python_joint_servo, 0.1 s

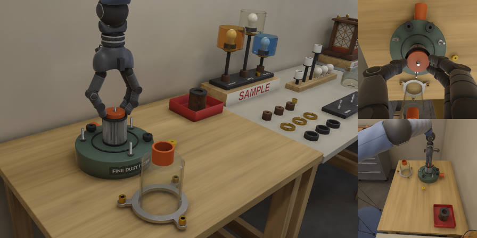R joints 111 13 -119 78 -70 25 -87, 895 -30 948, -1 0 -100, -48 -88 0, 49, tips 0 -36 177, 15 36 178, -15 35 178. Torso joints 636. Camera 387 713 1345, 35 -83 -43, -91 -41 7
arm.servo_j([1.930, 0.226, -2.084, 1.360, -1.227, 0.430, -1.524])
arm.gripper.move(0.049)
arm.move_thumb(0.000, -0.036, 0.177)
arm.move_index(0.015, 0.036, 0.178)
arm.move_middle(-0.015, 0.035, 0.178)
torso.move(0.636)

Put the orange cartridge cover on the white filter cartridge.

arm.servo_j([1.929, 0.227, -2.084, 1.360, -1.225, 0.429, -1.523])
arm.gripper.move(0.053)
arm.move_thumb(0.000, -0.039, 0.177)
arm.move_index(0.015, 0.038, 0.178)
arm.move_middle(-0.015, 0.038, 0.178)
